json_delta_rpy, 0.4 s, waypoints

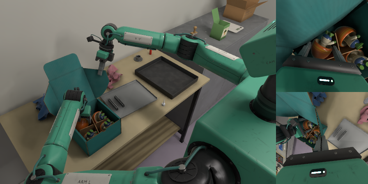R 751 26 272, -3 35 -94, 57 -76 -30, 3. L 692 203 87, 20 -11 -97, -67 -74 -6, 76. Base. Camera 31 467 906, 52 -52 -68, -68 -74 4

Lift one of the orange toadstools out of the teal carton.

{"right": {"position": {"x": 0.1, "y": 0.6, "z": -1.1}, "rotation": {"roll": 0.3, "pitch": 0.1, "yaw": -0.1}, "grip": 0.04}, "left": {"position": {"x": -0.1, "y": -0.7, "z": 3.8}, "rotation": {"roll": -0.5, "pitch": -0.9, "yaw": 0.0}, "grip": 0.62}}
